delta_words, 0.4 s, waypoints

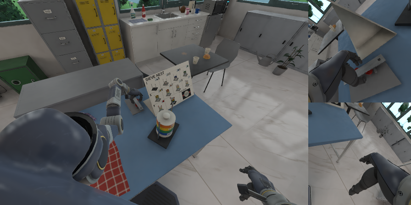R 391 608 65, 0 100 0, 49 0 87, 96, tips 15 -12 123, 21 102 125, 4 107 125, -12 107 122, -28 105 102. L -141 668 611, -1 100 0, -85 0 -53, 44, tips 15 -18 124, 24 -76 125, 6 -76 125, -10 -40 66, -21 -39 59. Base. Head 30 48. Camera 1511, 0 75 67, 100 0 0

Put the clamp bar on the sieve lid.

R right 0t500500500i500504498m500500500r500500500l500500499 L left 1 down 16 away 2 tipaway 0 close 6t500498500i500502500m500501500r499500500l500500500 B500500500
